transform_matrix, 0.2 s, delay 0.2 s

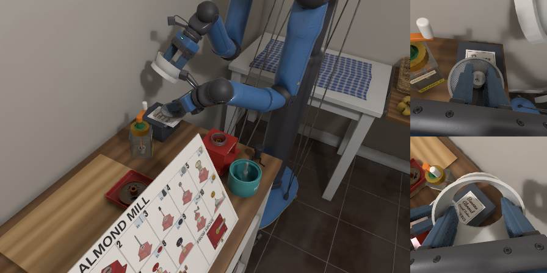R 471 61 1088, 63 12 -77, 19 -98 0, 70. L 479 171 1001, 49 -63 -60, -79 -61 0, 21. Base. Camera 671 1024 1628, -26 -71 -66, -95 30 6
right matrix: 0.754 0.192 0.629 0.471 0.145 -0.981 0.125 0.061 0.641 -0.003 -0.768 1.088; gripper: 0.070
left matrix: 0.366 -0.792 0.488 0.479 -0.479 -0.610 -0.631 0.171 0.798 -0.003 -0.603 1.001; gripper: 0.021
base: 0.000 0.000 0.000

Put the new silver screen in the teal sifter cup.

right matrix: 0.753 0.192 0.629 0.470 0.146 -0.981 0.125 0.062 0.642 -0.002 -0.767 1.088; gripper: 0.081
left matrix: 0.365 -0.792 0.488 0.479 -0.479 -0.610 -0.631 0.171 0.798 -0.003 -0.602 1.002; gripper: 0.000
base: -0.010 0.010 0.043
